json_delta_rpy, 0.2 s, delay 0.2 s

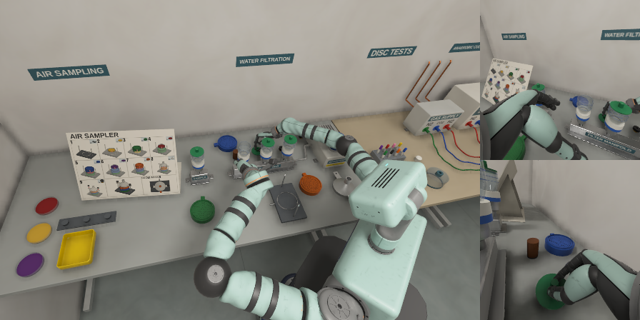R 670 -332 36, -2 54 -84, 100 4 0, 3, tips 13 27 104, 13 48 105, 5 37 57. L 529 -49 258, 5 -71 -71, -100 -8 1, 81, tips 13 11 103, 18 -89 104, 3 -89 105. Base. Camera 218 492 996, 37 -55 -75, -79 -61 6

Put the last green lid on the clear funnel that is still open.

{"right": {"position": {"x": -0.3, "y": 4.0, "z": 41.3}, "rotation": {"roll": 0.0, "pitch": 0.0, "yaw": 0.7}, "grip": 0.00, "middle": {"middle_x": 0.0, "middle_y": 0.1, "middle_z": -1.4}}}
